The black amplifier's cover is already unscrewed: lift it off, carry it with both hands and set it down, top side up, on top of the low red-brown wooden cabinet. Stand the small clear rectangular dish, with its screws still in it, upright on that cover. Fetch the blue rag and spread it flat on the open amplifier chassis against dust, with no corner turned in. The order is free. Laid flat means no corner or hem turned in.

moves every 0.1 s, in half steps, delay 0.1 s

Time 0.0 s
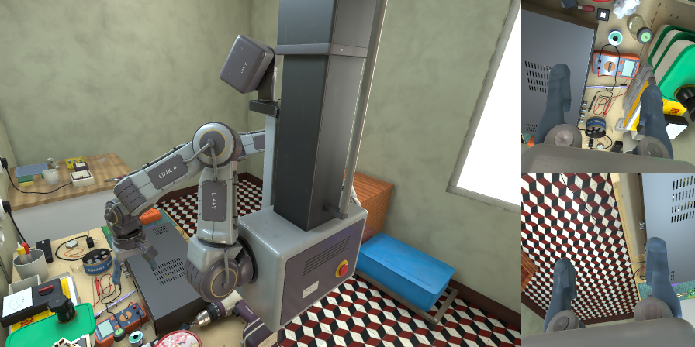C522 R473614458500600500422500438072e534544449 L426623382500600500422500438072e480535381

hold
B501499502
B502496508
B505492516
B508487524
B510483531
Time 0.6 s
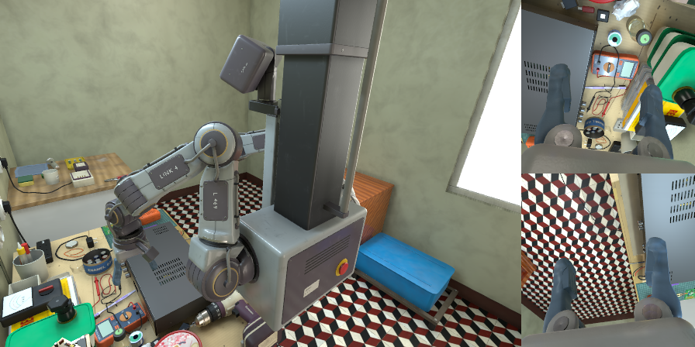C522 R471614459500600500424500435072e532544453 L427623381500600500424500436072e481535382

B513480539
B515477546
B518473553
B520469559
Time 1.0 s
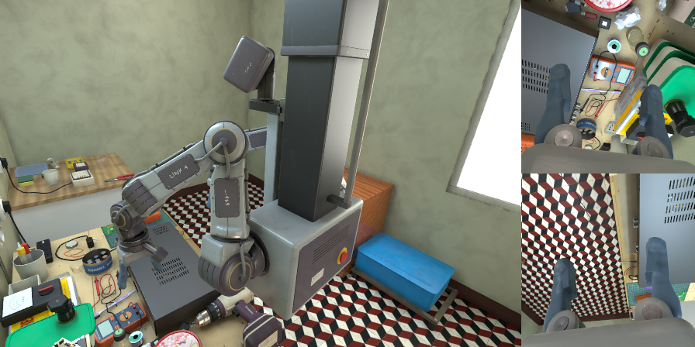C522 R467614461500600500430500428072e528544460 L431623379500600500430500428072e484535385

B522467565
B524465570
B526463575
B527460579
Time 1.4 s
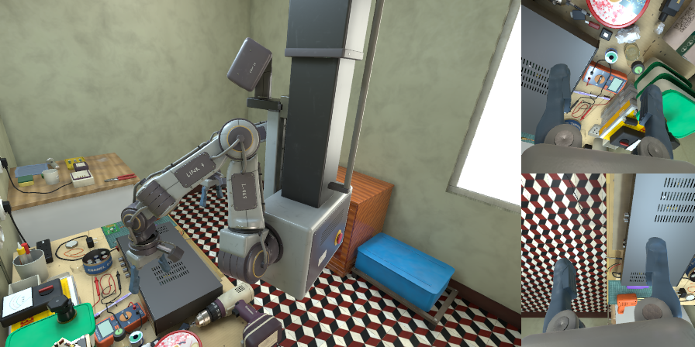C522 R457614464500600500447500415072e516544478 L439623376500600500447500415072e491535395

B528459582
B529458584
B530457585
B530457586
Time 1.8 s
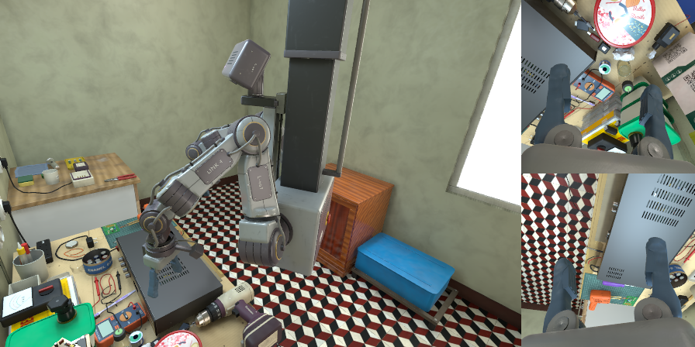C522 R446614465500600500469500405072e499544493 L449623376500600500469500405072e495535406

B530457586
B530457586
B530458584
B529459582
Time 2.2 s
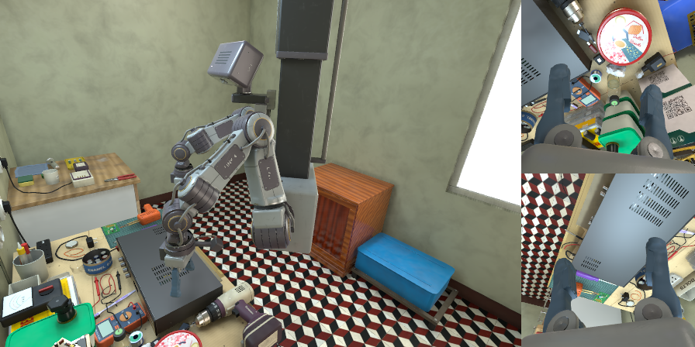C522 R434614464500600500494500400072e478544504 L460623378500600500494500400072e496535419

B527460579
B526462576
B525464572
B523467566
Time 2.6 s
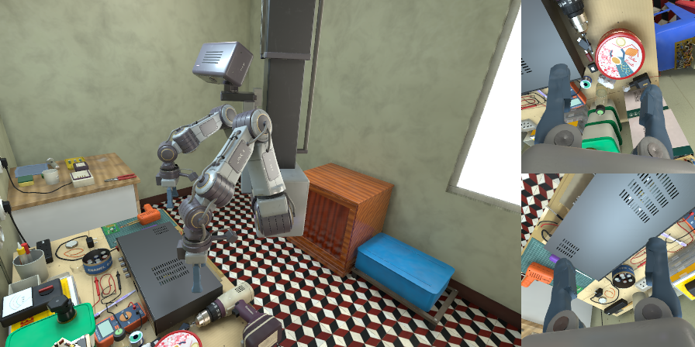C522 R425614460500600500514500401072e463544508 L467623381500600500514500401072e495535427

B520469561
B518472555
B516476548
B514479541
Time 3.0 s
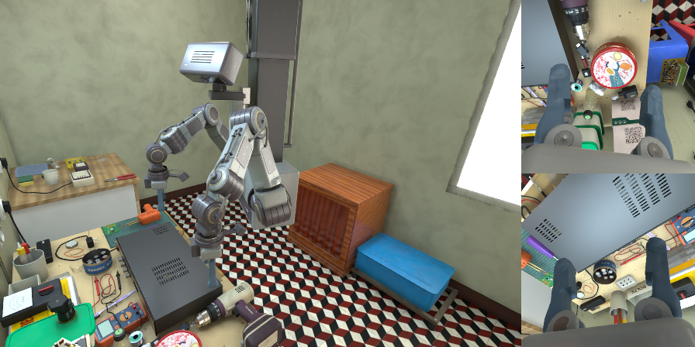C522 R416614455500600500534500406072e443544509 L474623386500600500534500406072e492535437

B511483534
B508486526
B505491518
B503495510
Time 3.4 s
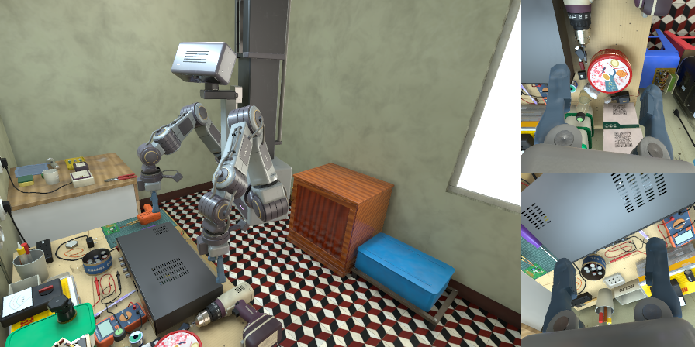C522 R413614451500600500542500409072e436544508 L477623388500600500542500409072e490535441

hold
hold
hold
hold
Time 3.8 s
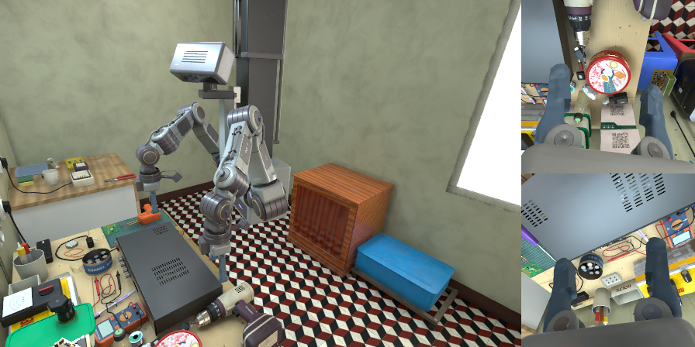C522 R413614451500600500543500410072e435544508 L477623389500600500543500410072e490535441

hold
R495506507500504497473 L497504503503494500473
R490512516499512493500 L494510505504484499500
R478526532497522487500 L488518508510470496500
R468536546494532478500 L481526511515456495500
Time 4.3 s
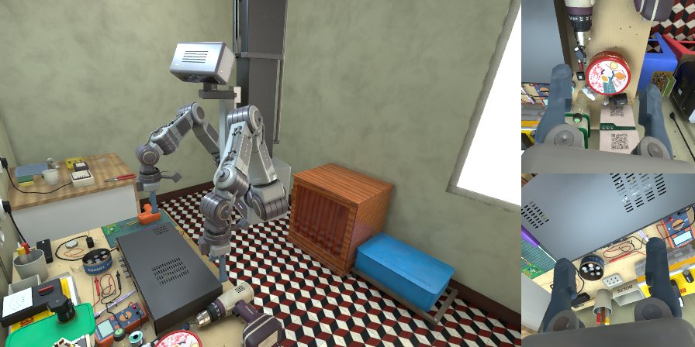C522 R412614452501600500542499409071e434545509 L477624389500600501546501411066e490535440

R457548561493542471500 L473536515520442496500
R450556570492550467500 L470542518523432496500
R445560577493554464500 L467546520524426495500
R442562580493556464500 L467546520524422495500
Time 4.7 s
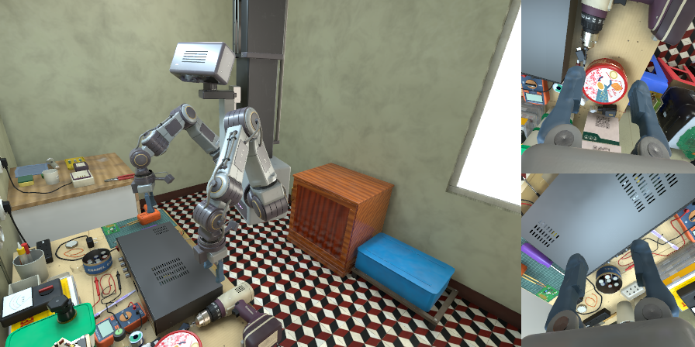C522 R406621460514599495522492403045e423548518 L473629391501599511569507428045e488536433

R443564581493558464500 L466546522526422493500
R442564580493558464500 L465546520526420496500
R442564580491558463500 L466546522527420495500
R442562580491556463500 L465546520526420496500
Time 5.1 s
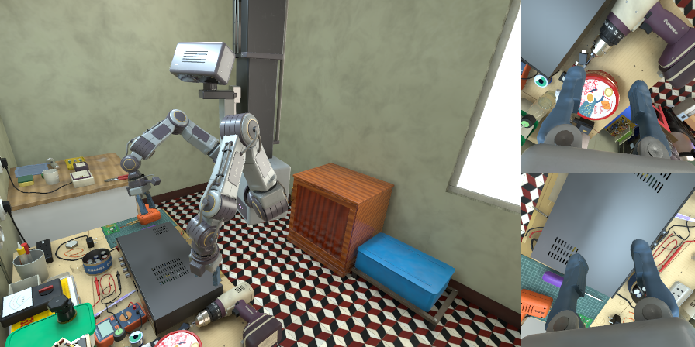C522 R397631473530594483488486402045e411557532 L468636394497597524593512464045e488538421

R442562580491556463500 L465546520527422495500
R441562581493556464500 L463546519526422493500
R439562579493558464500 L465546517526422493500
R441562578493556464500 L465546517524422495500
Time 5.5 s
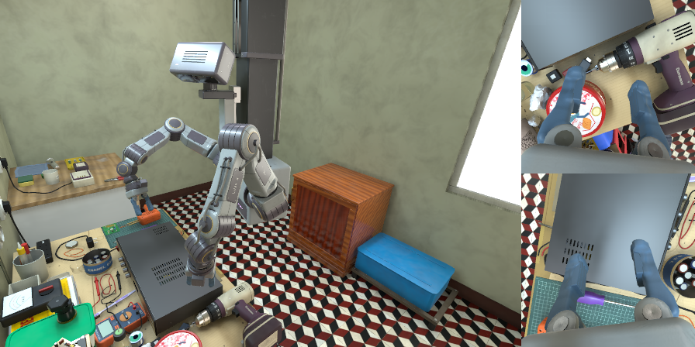C522 R387642487542584465452488413045e404572548 L462645398486592536598510514045e489543406

R444558573494552466500 L466542516523428496500
R450552565493546471500 L471536515521436497500
R461540550496536477500 L478528511516450497500
R473528536497526484500 L485520507511464498500
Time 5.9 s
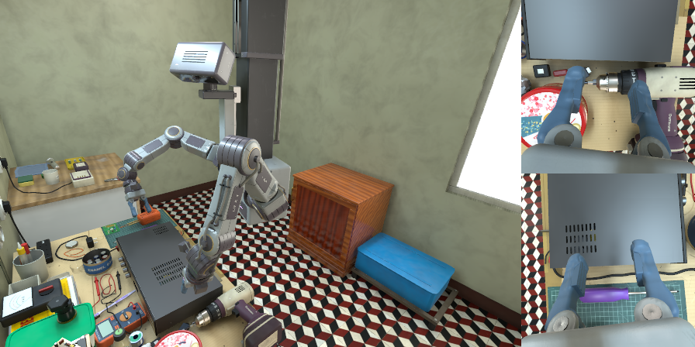C522 R378651498545574450428497431045e402582555 L456651400473588539586503552045e490548397

R484516522498516491500 L493512504507478499500
hold
hold
hold
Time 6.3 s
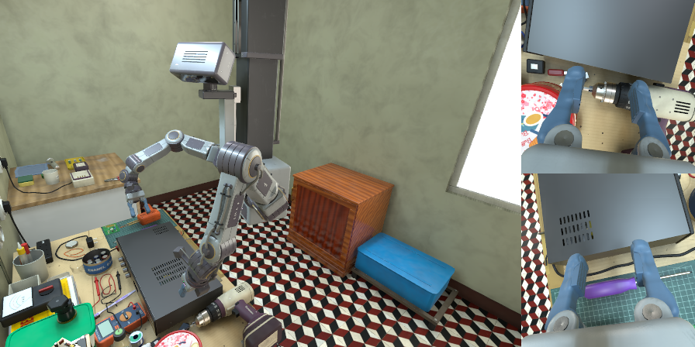C522 R375654502544571445422500438045e402584557 L455653401469587539578500562045e490549395

hold
R500508500 L500508500
R502520499 L500520500
R500540497 L500540500
R500556497 L502556499e468542472
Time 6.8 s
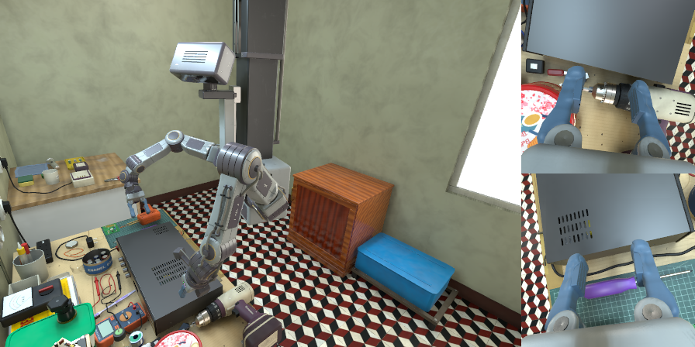C522 R375655502544571444422500438045e402585556 L455654401469586539578500562045e489550395

R502570496 L502570499
R502578496 L502578499
R505578496 L501578502
R505572496 L500570503
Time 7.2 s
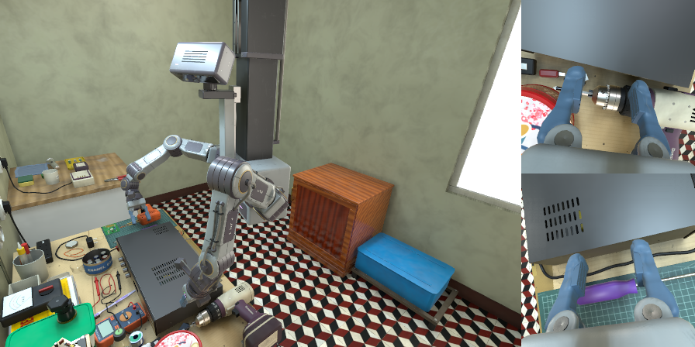C522 R375665501544571445422500438045e401591554 L455665401469586540578500562045e484558390

R505558496 L498556504
R505546493 L497544503
R503532495 L497532503
R503522497 L497522503
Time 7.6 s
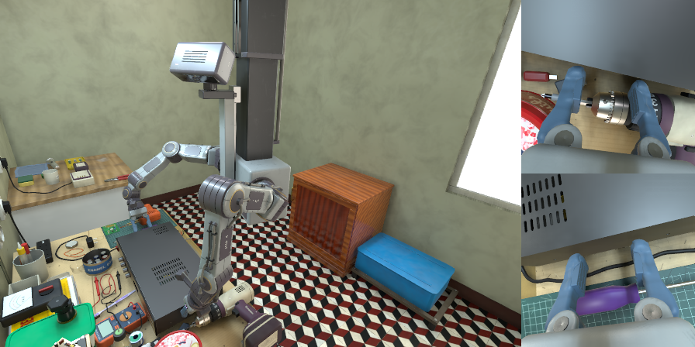C522 R376676500544571445422500438045e399598551 L455675402469586540578500562045e480569385

hold
R500506500502500499500
hold
hold
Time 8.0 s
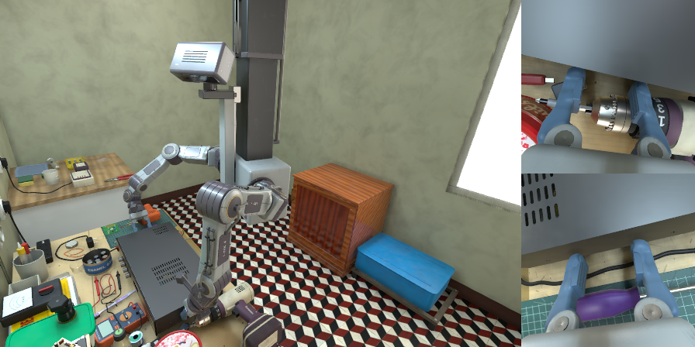C522 R376678500544571445422500438045e399599551 L454677402469586539578500562045e479570385

hold
hold
R503500497 L498502501
R505500493 L494502505
R508500491 L491502508
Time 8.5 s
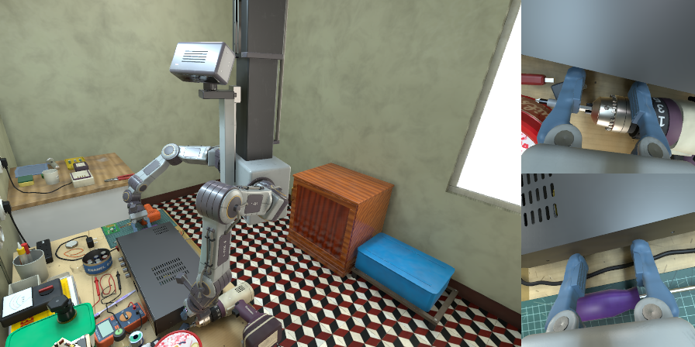C522 R376678500544571445422501438045e399599550 L454677402469586539578500562045e479570385

R509500489 L488502513
R509500489 L486502515
hold
R511498488 L486500515
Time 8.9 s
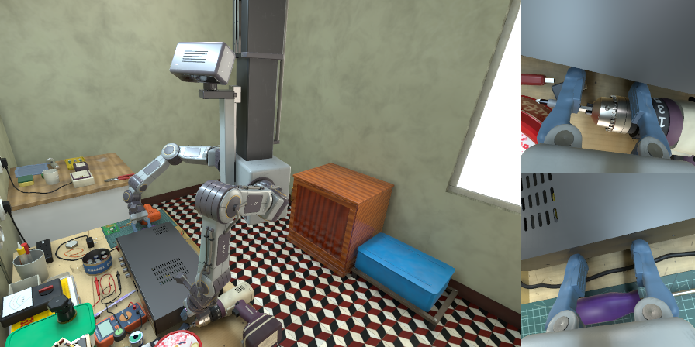C522 R377678499544571445422500438045e399599551 L454677402469587539578500562045e479570385

R509494489 L486496515
R509488489 L486490515
R508478488 L486480515
R508466488 L485464516
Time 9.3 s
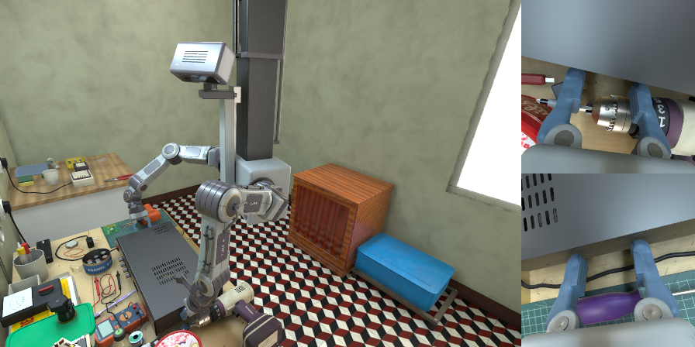C522 R377677499544572445421501438045e399598551 L454677402470588538578500562045e479569385

R508452488 L485448516
R508436488 L485434516
R508422488 L485422516
R508416488 L486416515
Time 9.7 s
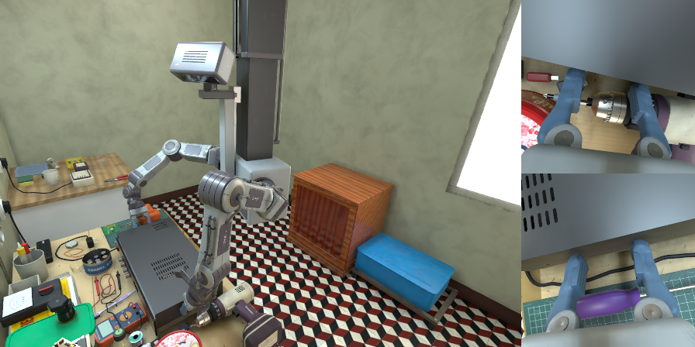C522 R377670499543572446421501438045e400592554 L454669402470588538578500562045e482560389

R508418488 L486418515
R508430488 L488430516
R508446488 L488446516
R509464486 L488464513
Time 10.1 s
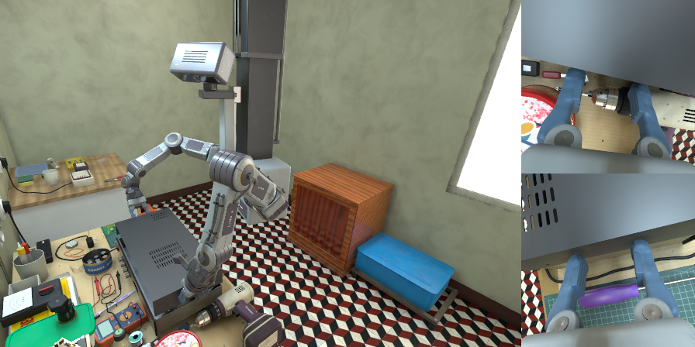C522 R377659500543572445421500438045e402586556 L454659402470588538578500562045e486553394

hold
hold
hold
hold
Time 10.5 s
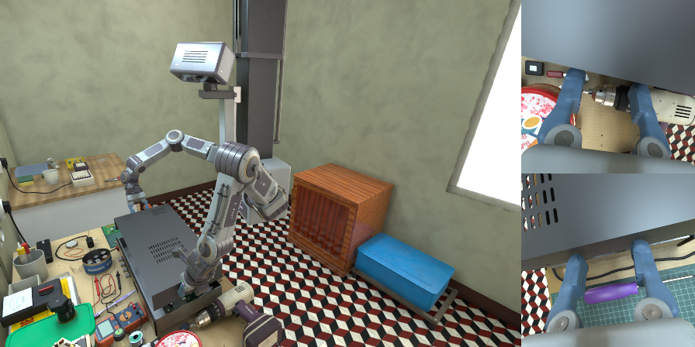C522 R377654500543572446421501438045e402584556 L454654402470588538578500562045e488550396

L491494514
B498501499
B494501496
R512498487 B490502494
B486502491
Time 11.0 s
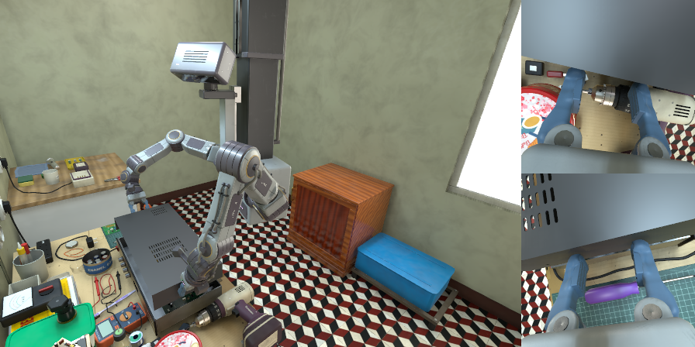C522 R377654500543572445421500438045e404584557 L454654403470588538579500562045e489549396

B482503489
B478504486
B473505484
B469506481
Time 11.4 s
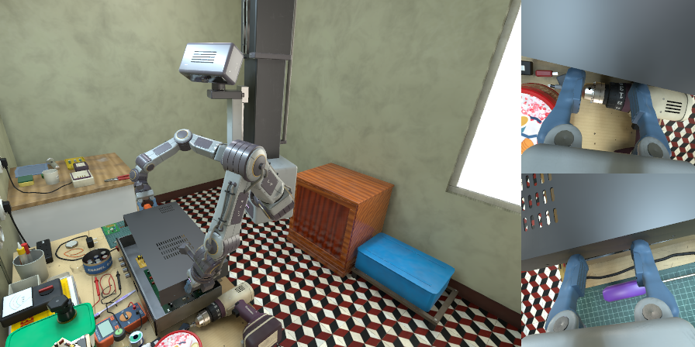C522 R385654506541572444419500441045e413584562 L459654406471588539581500559045e493549399

B466506478
B463507476
B459508474
B455509472
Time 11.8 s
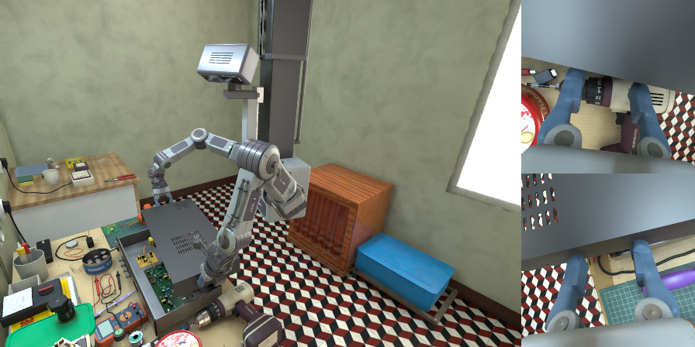C522 R400654516538572442416501446045e431584571 L467654412474588541584500554045e502549403

B452509470
B449510468
B446510466
B443511464
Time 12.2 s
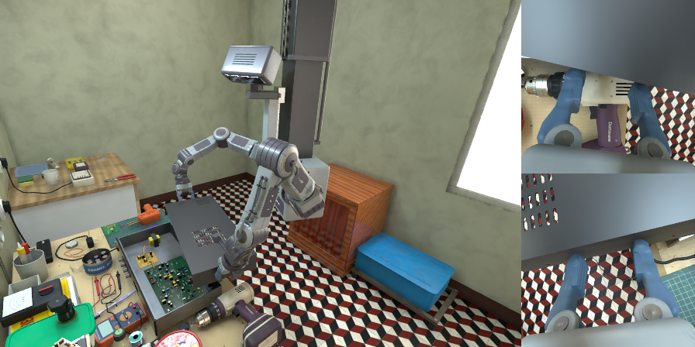C522 R426654531532572438411501455045e466584583 L482654421478588543589500546045e517549408

B440512463
B437513461
B435513459
B433514458
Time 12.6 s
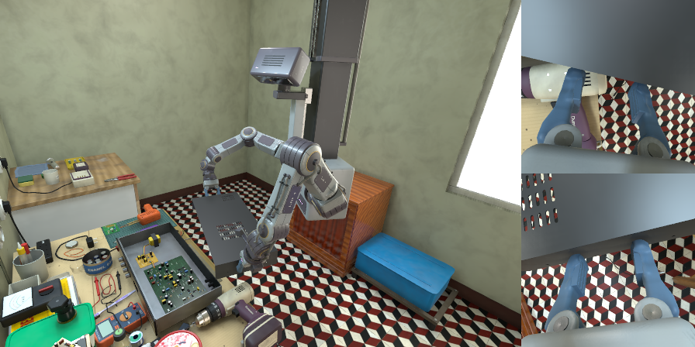C522 R452654543526572435407501463045e493584590 L498654428482588545593500537045e529549412

B431514457
B429515456
B428515454
B427515454
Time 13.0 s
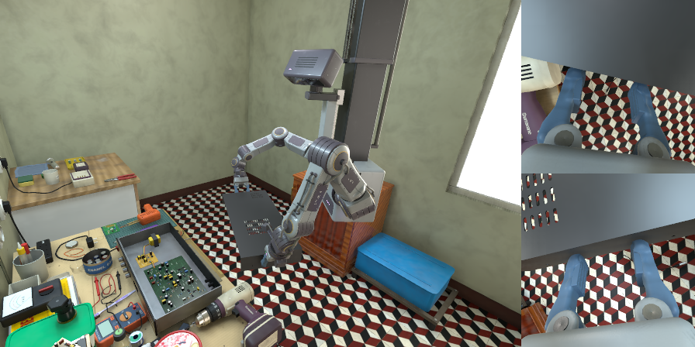C522 R493654556516572432403501477045e546584597 L522654435489588547597500523045e553549415

B426515453
B424516453
B423516452
B423516452
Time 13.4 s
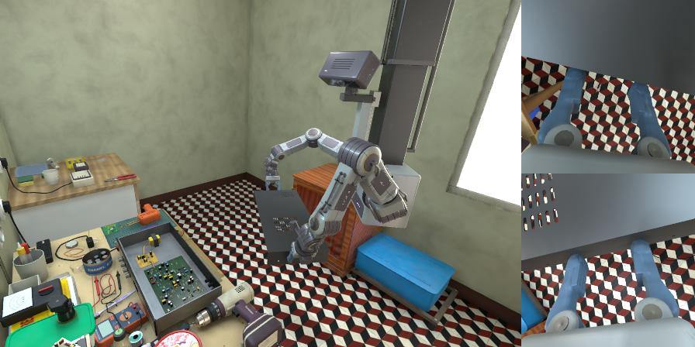C522 R533654563507572431400501491045e592584596 L545654439495588548600500510045e574549415

B423516451
B423517451
B423517452
B424516452
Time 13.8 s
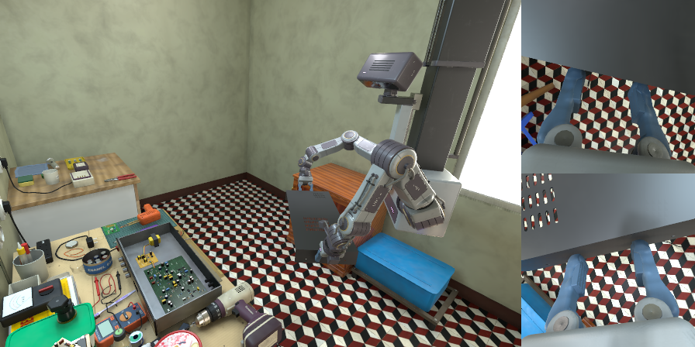C522 R571654564498572430400500503045e627584591 L567654440502588548600500497045e590549412

B425516452
B426516453
B426515454
B427515455
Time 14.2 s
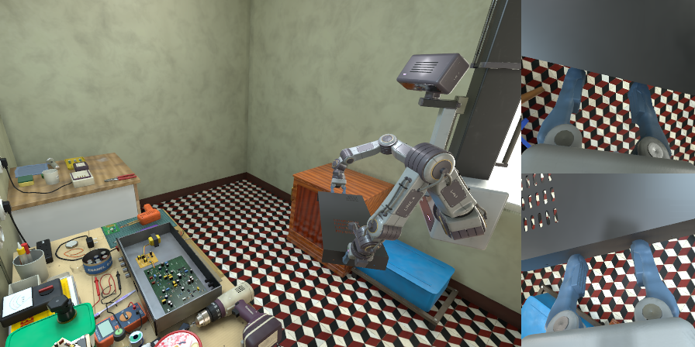C522 R612654560488572431401500517045e671584578 L591654437508588548599500483045e610549407

B429515455
B431514456
R491498484 B433513458
B435513459
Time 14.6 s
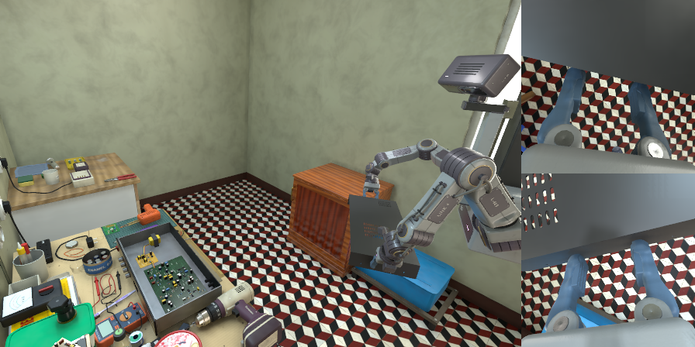C522 R655654549478572434405500532045e721584556 L616654431515588546595500469045e632549397

B437513460
B440512462
B442511464
B445511466
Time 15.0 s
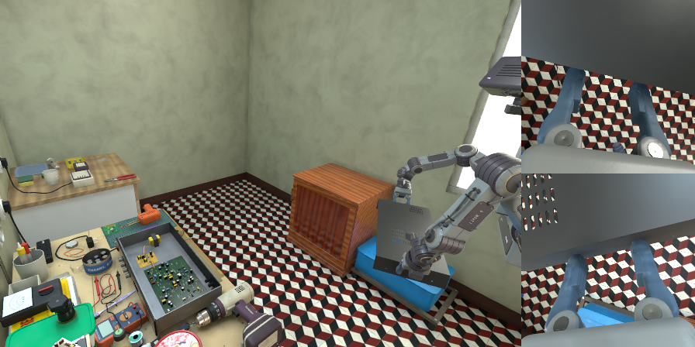C522 R687654536471572437409501542045e752584537 L635654423520588544591500458045e646549389

B448510468
B452510470
B455509471
B458508473
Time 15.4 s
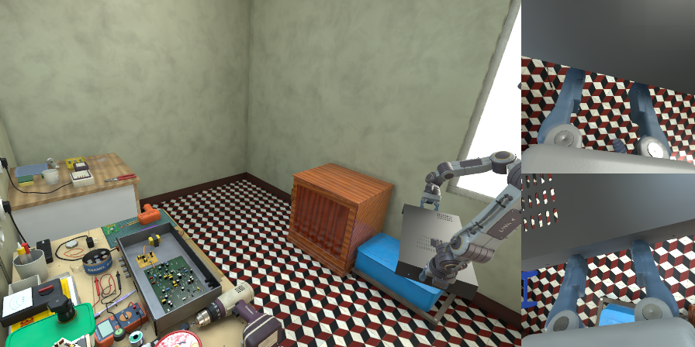C522 R709654525466572439413501549045e771584523 L648654416524588542587500451045e655549382

B462507476
B465506479
B469506481
B473505483
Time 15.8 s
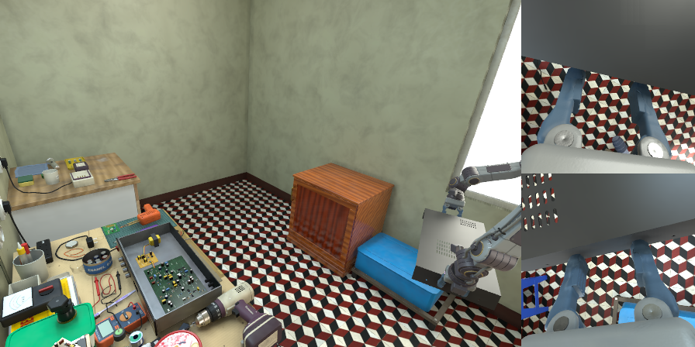C522 R729654512461572442417500556045e792584504 L659654409527588540583500444045e664549374

B477504485
B481503488
B485502491
B490502494
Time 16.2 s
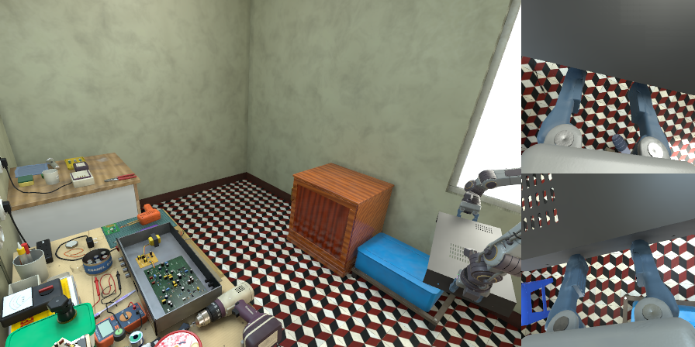C522 R739654505459572444420501560045e801584495 L665654405529588539580500441045e668549370

B494501496
hold
hold
hold
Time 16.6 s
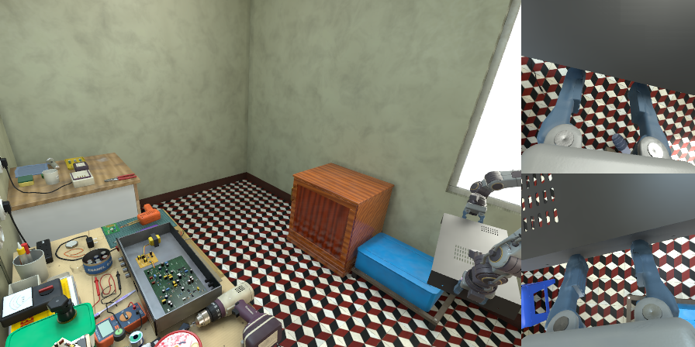C522 R741654504458572444420500560045e802584493 L666654404529588539580500440045e669549369

hold
hold
hold
L509498516
R489506488 L509504516
